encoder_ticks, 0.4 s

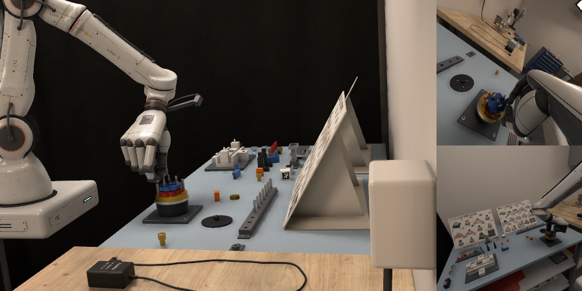R joints -27 7 127 -63 88 114, 441 31 91, 2 -9 -100, -5 -100 8, 0, tips 25 54 155, 26 78 157, 9 63 90, -15 61 80, -31 59 73. Torso joints 506. Base. Camera 948 -1182 424, -26 95 -19, 96 25 -9
1738,2126,3488,1327,3044,3350,0,25,54,155,26,78,157,9,63,90,-15,61,80,-31,59,73,506,0,0,2048

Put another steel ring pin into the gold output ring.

1738,2125,3489,1327,3045,3350,3,25,49,155,25,85,157,9,63,99,-14,60,87,-30,56,81,506,0,0,2048
